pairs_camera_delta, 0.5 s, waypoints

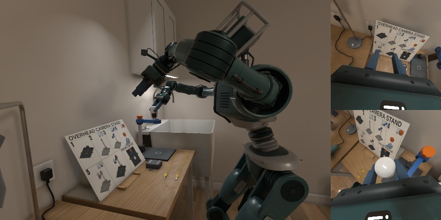R -76 -1 1066, -56 78 -28, -52 -8 85, 47. L -109 -69 677, -68 68 28, 27 -12 96, 36. Base. Camera 1169, -5 -99 -11

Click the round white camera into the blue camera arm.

R: position x=+13 y=+0 z=+60 rotation rx=+0.0 ry=-0.5 rz=-0.1 grip=-10 | L: position x=-1 y=-1 z=+0 | base forward=+0 left=+0 turn_left=+0.0
